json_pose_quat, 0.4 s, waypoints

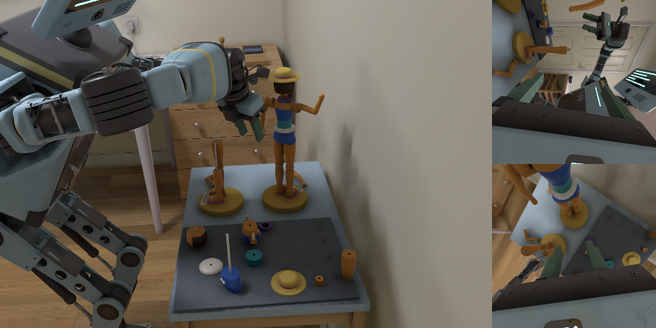R 546 -75 272, 22 29 -93, 77 -64 -2, 44. L 442 271 243, -12 -99 -6, -22 -4 97, 110. Base. Camera 595 -1066 741, -6 87 -49, 100 4 -5
{"right": {"position": [0.546, -0.075, 0.272], "rotation": [0.086, -0.891, -0.413, -0.165], "gripper": 0.044}, "left": {"position": [0.442, 0.271, 0.243], "rotation": [0.683, 0.719, -0.121, 0.035], "gripper": 0.110}, "base": [0.000, 0.000, 0.000]}

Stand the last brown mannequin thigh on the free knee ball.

{"right": {"position": [0.652, -0.187, 0.253], "rotation": [0.042, -0.955, -0.231, -0.183]}}
